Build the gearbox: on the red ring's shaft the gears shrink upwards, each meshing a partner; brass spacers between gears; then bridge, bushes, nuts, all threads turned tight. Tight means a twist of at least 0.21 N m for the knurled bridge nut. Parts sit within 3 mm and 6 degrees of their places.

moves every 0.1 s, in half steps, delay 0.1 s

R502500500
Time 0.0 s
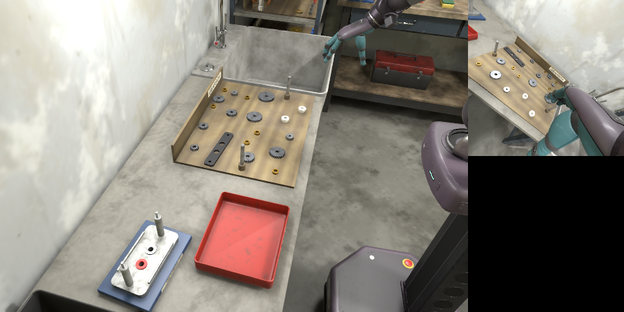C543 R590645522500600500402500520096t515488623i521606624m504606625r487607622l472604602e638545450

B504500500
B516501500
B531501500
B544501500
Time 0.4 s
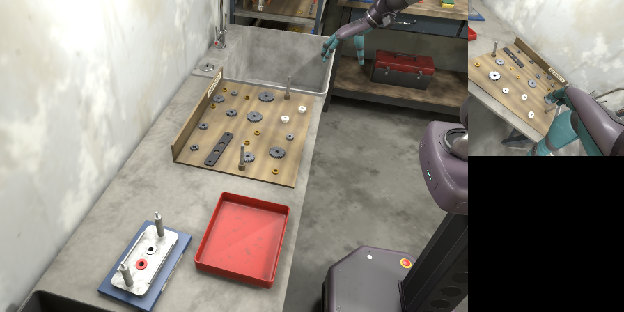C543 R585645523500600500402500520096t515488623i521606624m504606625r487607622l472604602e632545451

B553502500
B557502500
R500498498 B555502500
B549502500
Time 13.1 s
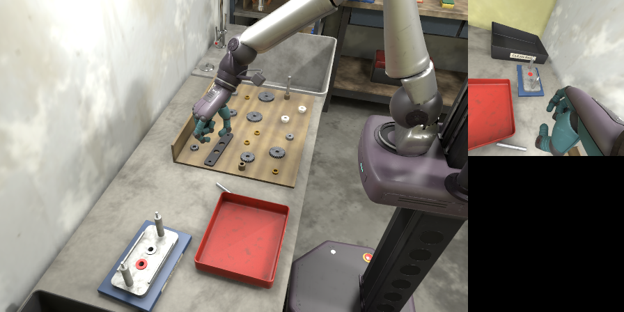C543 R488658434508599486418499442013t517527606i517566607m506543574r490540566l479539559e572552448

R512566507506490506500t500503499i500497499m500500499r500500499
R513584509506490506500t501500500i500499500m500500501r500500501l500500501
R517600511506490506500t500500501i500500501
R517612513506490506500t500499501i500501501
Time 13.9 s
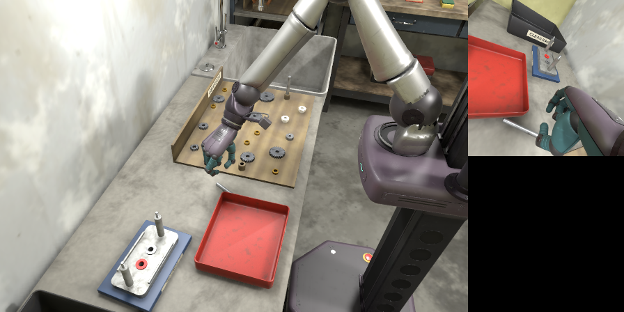C543 R493693438503600495427499432011t517528607i518565608m506543574r490540566l478539560e555568464

R512578507506492504500e469558552
R510562505506492506500e479550543
R508546503506492506500e484540533
R504526502e491524519
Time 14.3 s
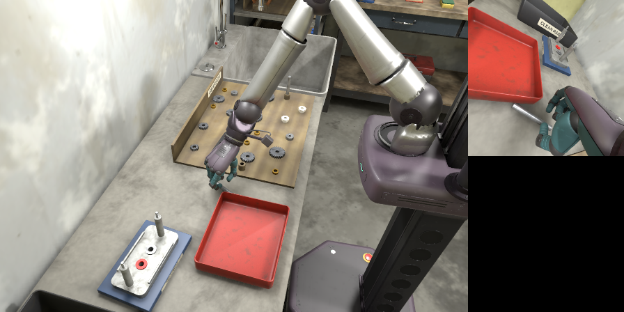C543 R494706439501600499431500428011t517528607i518565608m506543574r490540566l478539560e551577472

Re497512508
R502502500
hold
hold
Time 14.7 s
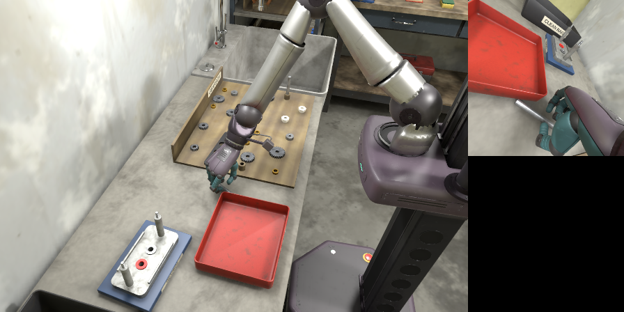C543 R494708439500600500432500427011t517528607i518565608m506543574r490540566l478539560e551578474

hold
R502502500
R500508498
R500512498
R500512500
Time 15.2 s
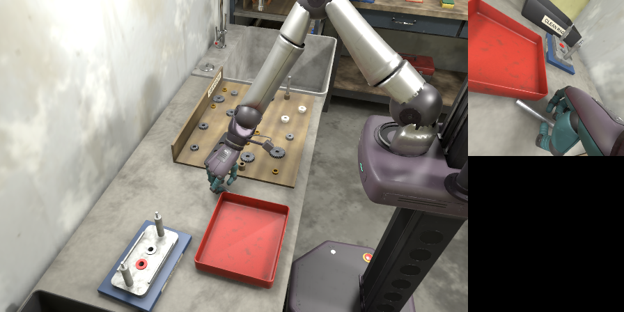C543 R494709439500600500431500427011t517528607i518565608m506543574r490540566l478539560e550580474

R502510502
R502508500
R502506500
R502504500
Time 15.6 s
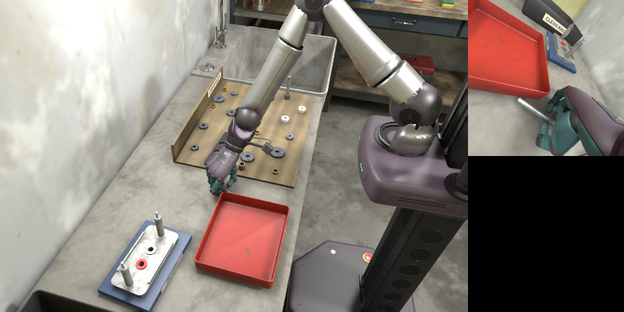C543 R494711439500600500431500427011t517528607i518565608m506543574r490540566l478539560e549581476

R502502500
R502502500
R502502500
R502504500
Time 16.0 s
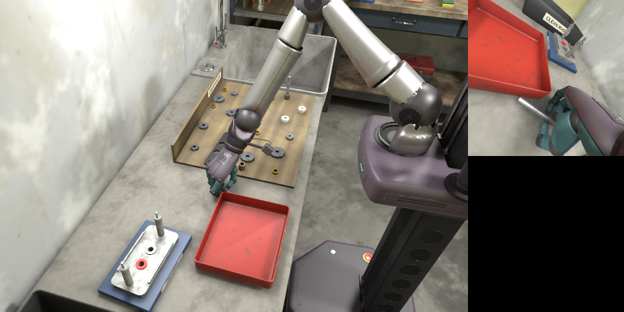C543 R494712439500600500431500427011t517528607i518565608m506543574r490540566l478539560e549582476

hold
R502504500
hold
R502498500
Ri499501501
hold
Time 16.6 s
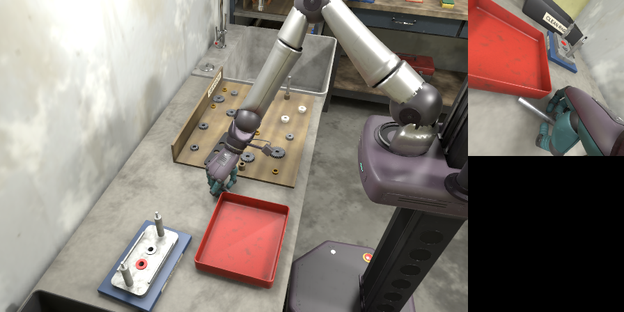C543 R494712439500600500431500427011t517528606i518565607m506543574r490540566l478539560e549582476

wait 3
R502500502t500505500i500495500
hold
Ri501495500
Rt500502500i501495500
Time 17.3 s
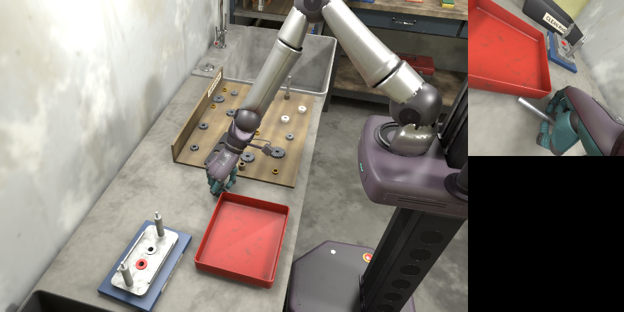C543 R494712439500600500431500427005t517532607i518561608m506543574r490540566l478539560e549582477

Ri501495500
Rt500502500i500495500
Rt500499499i500499499
Rt500502498i500498498m500500498r500500498l501500499
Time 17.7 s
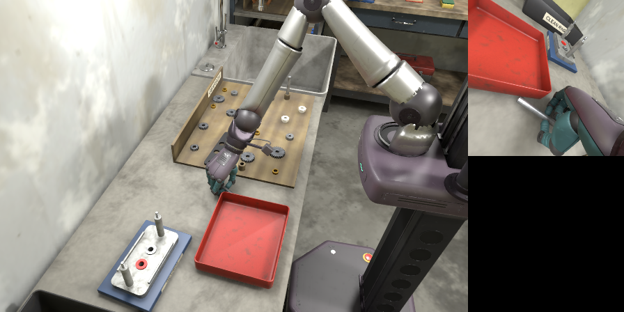C543 R494712439500600500431500427002t517533607i518557608m506543574r490540566l478539560e549582476

Rt501505497i501496497m500500497r500500497l501500497
R502500500t501507497i501495498m500500497r500500497
Rt501507497i501494497m500500497r500500497l501500497
R502500500i501494498m500500497r500500497
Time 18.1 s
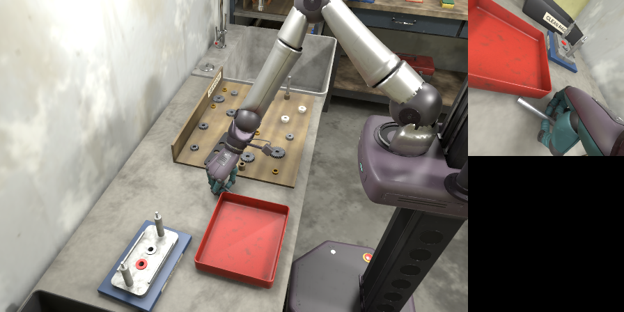C543 R494712439500600500431500427000t518534605i519556607m507543571r490540563l479539557e549582477

R502502500m500500497r500500497l501500498
Ri501493498m500500497r500500497l500500498
Rm500500497l500500498
Ri501494497m500500497r500501497l500500498
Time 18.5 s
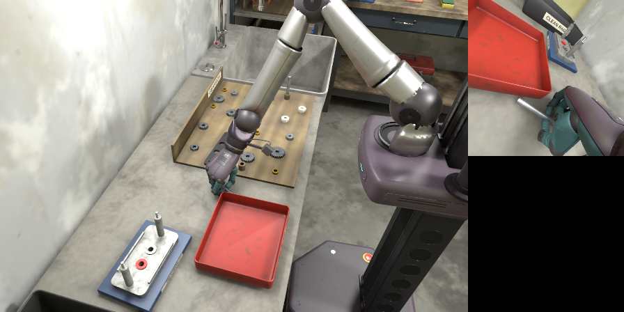C543 R494712439500600500431500427000t518535606i519556607m507543567r490540560l479539554e549583477

hold
Rm500501498l500501498
hold
R502500500m500501498r499501499l500501499
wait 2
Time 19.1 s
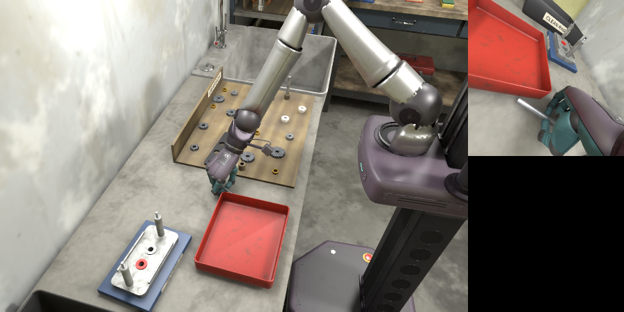C543 R494712439500600500431500427001t518535606i519556607m507545563r490541557l478540551e549583477

R502496500r500502499l500501500
R502492500
R502486500
R502480500
R502472500
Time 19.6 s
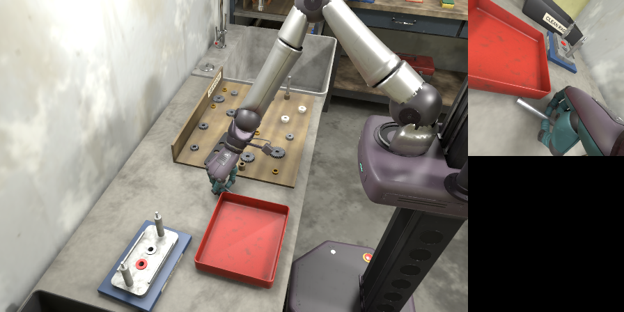C543 R494710439500600500431500427001t518535606i519556607m507545563r490543556l478541551e550581475

R504468500
R502466500
R502466502
R503468510500508500500
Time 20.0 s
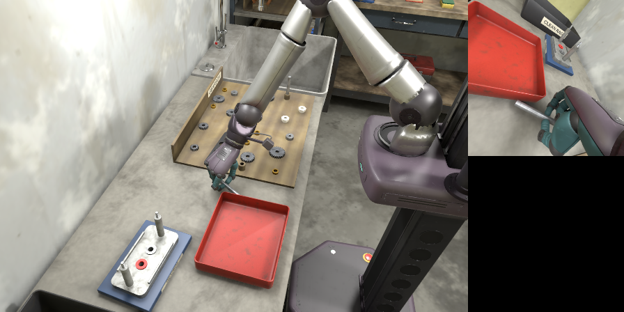C543 R494705439500600500431500427001t518535606i519556607m507545563r490543556l478541551e552576472

R503474518500516500500
R504480526500528500500
R504488532500536500500
R506494532500540500500
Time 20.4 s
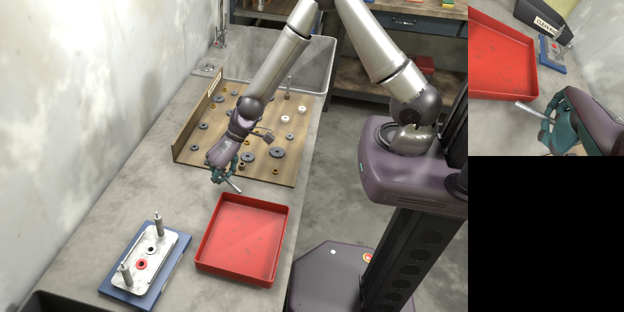C543 R494701442500600500423500436001t518535606i519556607m507545563r490543556l478541551e557573475

R512502529500538498500
R508500532500540498500e574582646
R504496534500542500500e573592634
R498492538500544504500
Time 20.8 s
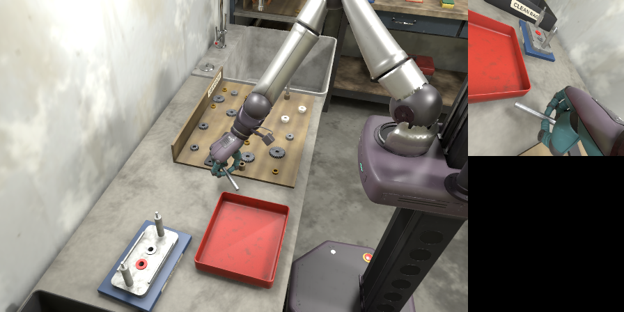C543 R496701448502600500410502457001t518535606i519556607m507545563r490543556l478541551e568585498

R500496534500544504500
R502500534500544502500
R504502532500544502500e524552536
R504504534500544500500e520542529
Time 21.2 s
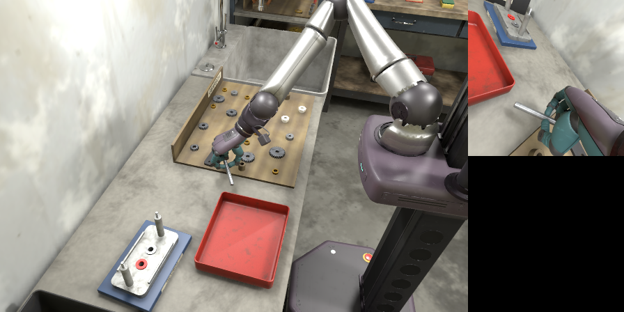C543 R495701454500600500401500483001t518535606i519556607m507545563r490543556l478541551e575596509

R504506534500542500500e511542521
R504508534500542500500
R504510534500542500500
R504514530500538500500
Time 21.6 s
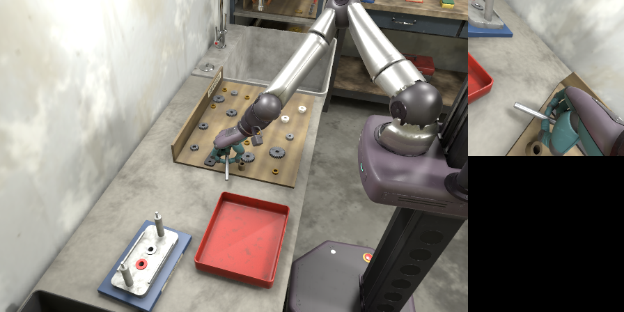C543 R496702461500600499401500511001t518535606i519556607m507545563r490543556l478541551e577602512

R504520528502530500500
R503524518502518500500
R503524508e494530506
R502520502e496526504
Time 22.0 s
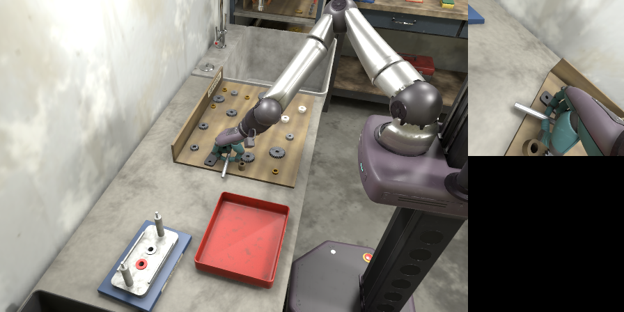C543 R496706466500600500404500528001t518535606i519556607m507545563r490543556l478541551e576607513

R502516500
R504512498t501505498i502493496
R504510496
hold
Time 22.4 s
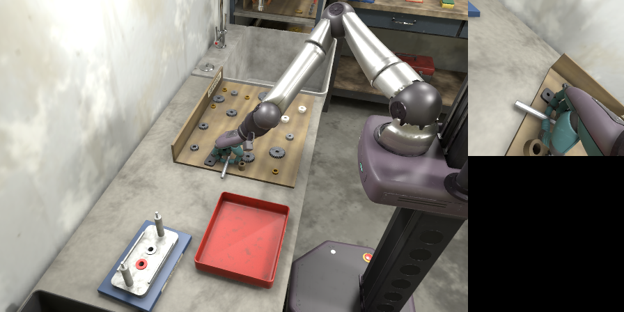C543 R496709466500600500404500528000t517535605i519556608m507545563r490543556l478541551e576609514

hold
hold
R500502496
R496502498
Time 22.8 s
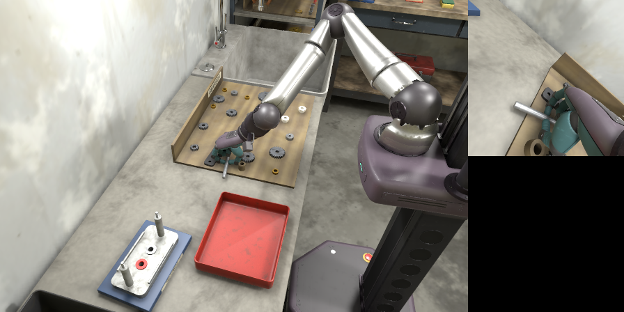C543 R496709466500600500404500528000t517535605i520556608m507545563r490543556l478541551e576609513

R494502498
R494500498
hold
hold
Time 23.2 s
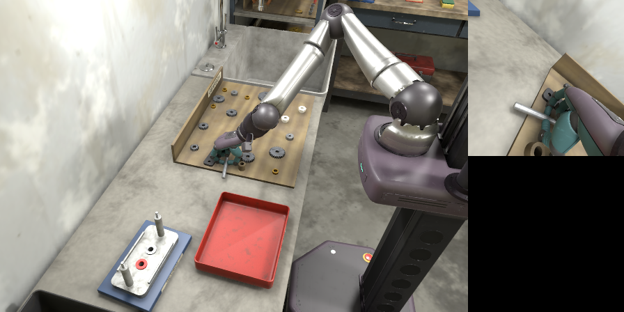C543 R495709466500600500404500528000t517535605i520556607m507545563r490543556l478541551e575610513

hold
R502502500t501504499i500495497
Rt501501500i500498499
R502496500t500499500i500501500
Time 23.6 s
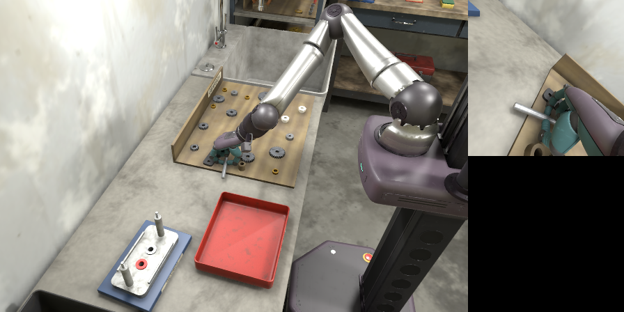C543 R494709466500600500404500528000t517535606i520556607m507545563r490543556l478541551e575610513

R502492500t500497500i500503500
R500484500t500495500i500504500
R502476500
R502468500t500499500i499504500m500499504r500499502l500499502e510478499
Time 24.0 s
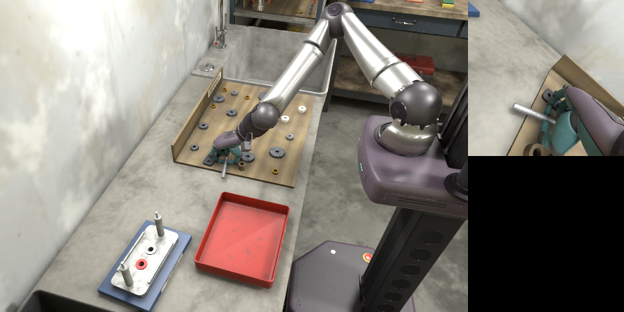C543 R494708466500600500404500528007t517531606i520560608m507545563r490543556l478541551e575607513

R502466500m500499506r500500504l500499503
R502476500i499502500m500500506r500499504
R502488498i499501500m500500506r500497504l501499506
Rt501500501i499500500m500500505r500498504
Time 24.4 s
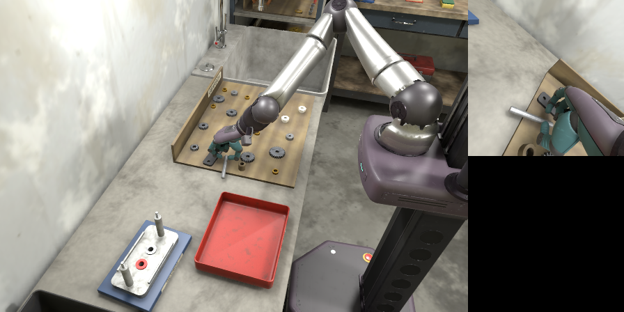C543 R494703466500600500404500528008t517531606i519563608m507544569r490542560l478540554e577604512

Rr500499505
Rm500500502
R502498498502500500500t500498500i500502500l500500501
R499492492514496497500
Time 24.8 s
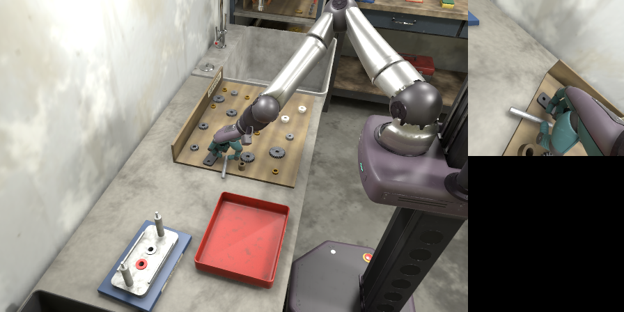C543 R494703466500600500404500528008t518530607i518563608m507544574r490540565l479539559e577604512

R499488480528490494500
R498488466538486494500
R497494456542486493500e420482445
R497502452542486493500e414494437
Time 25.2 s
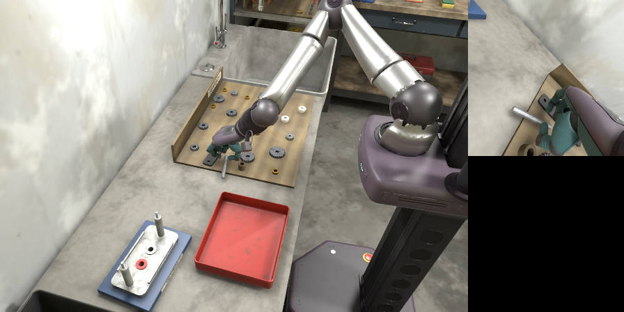C543 R494701463502599517402499522011t518529606i518565608m507544574r490540566l478539560e566599505

R497508452542486491500e413502433
R499516460542486491500
R500518468538488492500
R501514482526492496500
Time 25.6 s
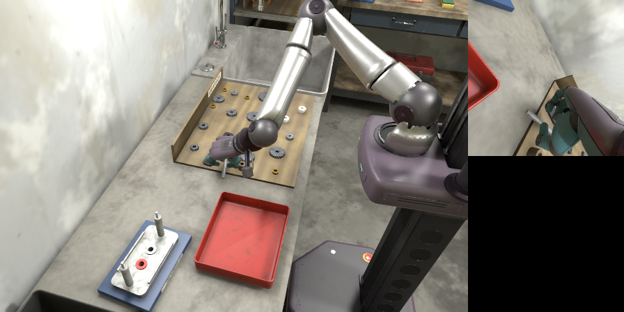C543 R493703456505591542401499513011t518529606i518565608m507544574r490540566l478539560e551600493

hold
R502502500504498500500
hold
R502500500
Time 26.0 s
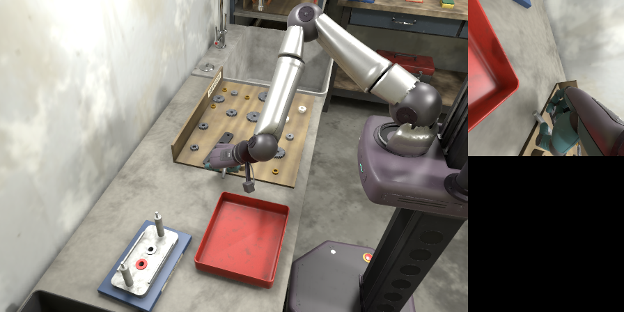C543 R493704455505587550400500510011t518529606i518565608m507544574r490540566l478539560e548601490

hold
R502506498
R502514500
R502520500
R502518500
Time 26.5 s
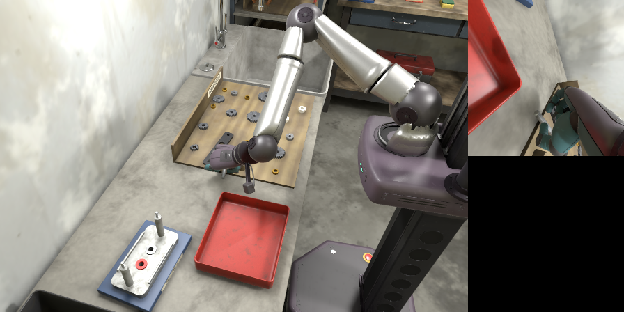C543 R493706454505587550400500510011t518529606i518565608m507544574r490540566l478539560e547602489

R502514500
R502510502
R502508502
R502506500
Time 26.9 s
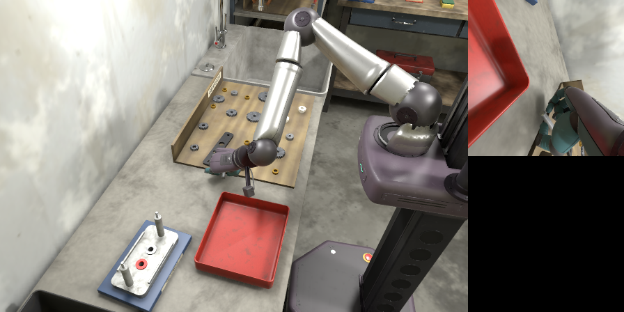C543 R493709454505587550400500510011t518529606i518565608m507544574r490540566l478539560e546604489

R502504500
R502502500
hold
hold
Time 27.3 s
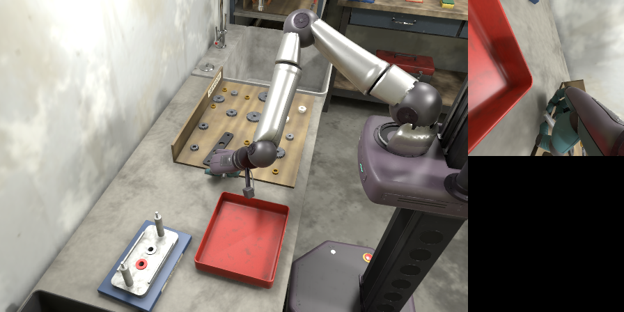C543 R493710454505587550400500510011t518529606i518565608m507544574r490540566l478539560e546605489

hold
Rt500505500i500495500
hold
Ri500495500
Rt500502500i501495500
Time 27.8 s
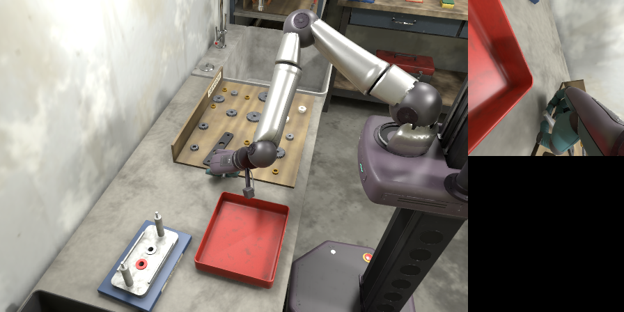C543 R493710454505587550400500510004t518533607i518560608m507544574r490540566l478539560e546605489

Ri501495500
Rt500502500i501495500
Rt500500499i500499499
Rt500502498i500498498m500500498r500500498l501500498
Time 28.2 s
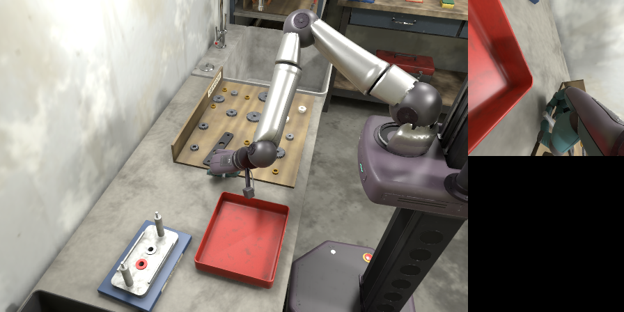C543 R493710454505587550400500510002t517533607i519557608m507544574r490540566l478539560e546605489

Rt501504497i501497497m500500497r500500497
Rt501505498i501495498m500500497r500500497l501500497
Rm500500497r500500497
R502494500m500500497r500500497l501500498
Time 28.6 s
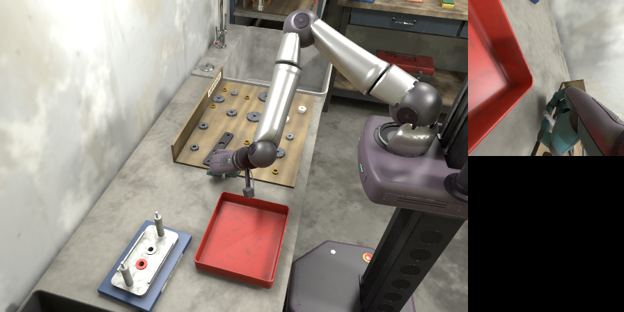C543 R493710454505587550400500510000t518534606i519556607m507544570r490540562l479539557e546605489

R502490500498500500500t500505498m500500497r500500497l500500498
R502484502m500500497r500500497l500500498e509494507
R502482502496500500500e513492511
R502478502496500500500m500500497r500501498l500501498e515488513
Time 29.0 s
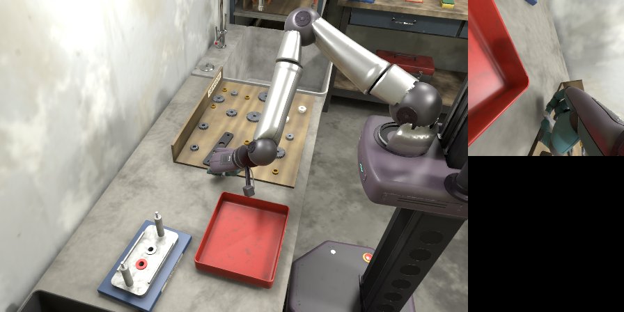C543 R493708455505587549400500510000t518535606i519556608m507544567r490540559l479540554e547603490

R502474502494500500500
R502472504
R502472506494500500500i500495498m500501498r500501499l500501498
R502472506t500503499i500496498
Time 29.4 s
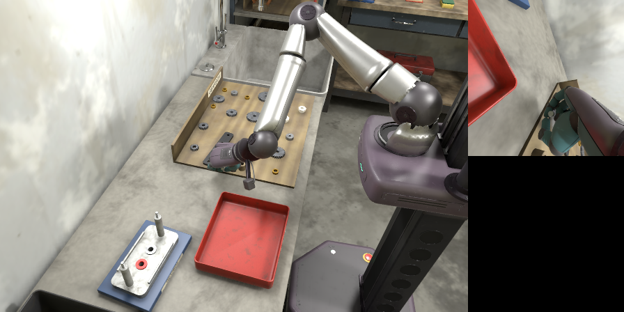C543 R493703455505589546400500510000t518538604i519552606m507544564r490541557l478541552e551600492

R502470506494500500500i500497499r499501499
R502470506494500500500t500502500r499501499
R503472508494500500500t500503499
R503472510494500502500i500497499r500501499
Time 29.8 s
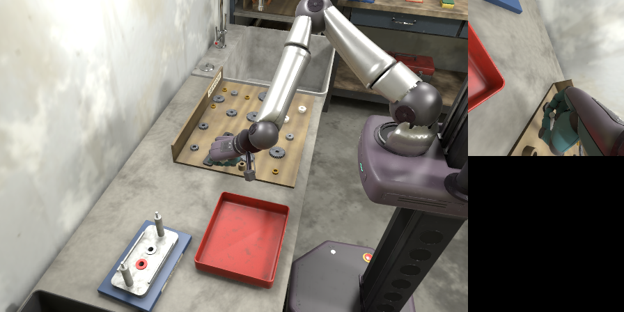C543 R493698456504590543400500510000t518539605i519551606m507545563r490542556l478541551e555595494

R503472510e525484514
R503470512496500500500t500503499
R503470512494500500500t500504499i500496499
R503470514494500500500
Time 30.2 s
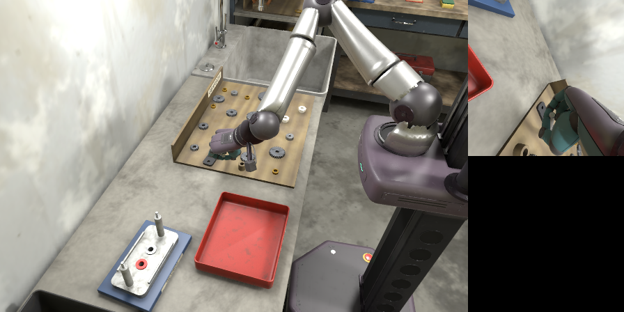C543 R494693458504592540400500510000t518539605i519551607m507545563r490543556l478541551e560592496

R503472514i501496498
R503474514496500500500t500505498
R505478512i501496497
R503480512
